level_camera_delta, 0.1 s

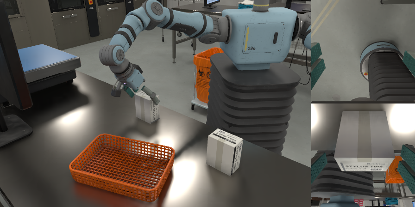R -53 434 867, 38 83 40, -72 0 69, 110. L 651 528 613, 0 100 0, -100 0 -3, 120. Camera 529, -2 47 88, 100 3 0

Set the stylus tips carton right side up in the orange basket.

R500514500499500500500 L500500500
